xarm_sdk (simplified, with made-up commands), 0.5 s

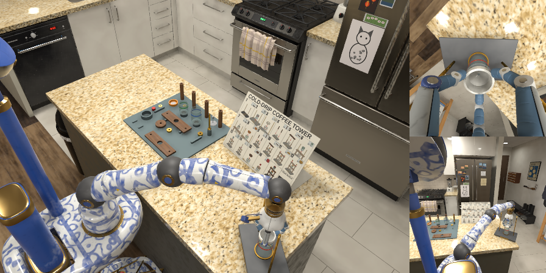R 445 -494 145, 1 0 -100, 90 43 1, 52, tips 0 -32 146, 32 17 146, -27 20 146. Base. Camera -109 -797 1163, 48 55 -68, 75 -66 0
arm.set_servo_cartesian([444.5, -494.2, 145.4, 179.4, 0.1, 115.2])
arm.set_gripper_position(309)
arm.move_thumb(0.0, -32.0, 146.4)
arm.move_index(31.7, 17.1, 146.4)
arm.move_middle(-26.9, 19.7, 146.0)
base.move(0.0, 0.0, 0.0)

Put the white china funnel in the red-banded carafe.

arm.set_servo_cartesian([444.5, -494.5, 132.3, 179.4, 0.1, 115.2])
arm.set_gripper_position(221)
arm.move_thumb(0.0, -24.4, 144.0)
arm.move_index(20.6, 10.5, 143.2)
arm.move_middle(-17.0, 15.3, 143.1)
